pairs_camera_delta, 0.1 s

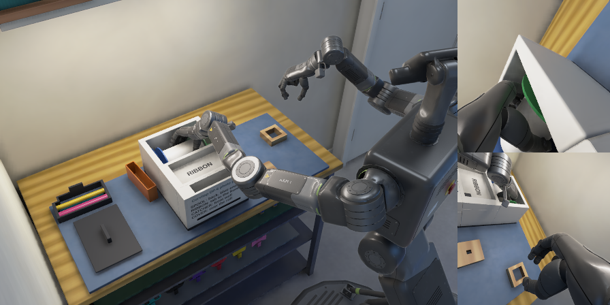R 227 -198 1575, 0 71 70, -95 -22 22, 32, tips 15 23 124, 24 71 126, 7 70 126, -10 40 66, -22 39 60. L -158 1 1640, -33 82 47, 54 57 -62, 77, tips 16 1 125, 22 -91 126, 5 -91 125, -12 -90 122, -27 -88 109. Base. Camera 1222, -1 -73 -68

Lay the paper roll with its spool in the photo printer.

R: position x=+0 y=+0 z=+0 grip=+1 thumb thumb_x=+0 thumb_y=+0 thumb_z=+0 index index_x=+0 index_y=+0 index_z=+0 middle middle_x=+0 middle_y=+0 middle_z=+0 ring ring_x=+0 ring_y=+0 ring_z=+0 little little_x=+0 little_y=+0 little_z=+0 | L: position x=+0 y=+3 z=+2 rotation rx=-0.1 ry=-0.1 rz=+0.1 grip=-15 thumb thumb_x=-2 thumb_y=-41 thumb_z=-4 index index_x=-1 index_y=+23 index_z=-1 middle middle_x=+0 middle_y=+13 middle_z=-1 ring ring_x=+0 ring_y=+7 ring_z=+0 little little_x=+0 little_y=-1 little_z=+0 | base forward=+0 left=+0 turn_left=+0.0
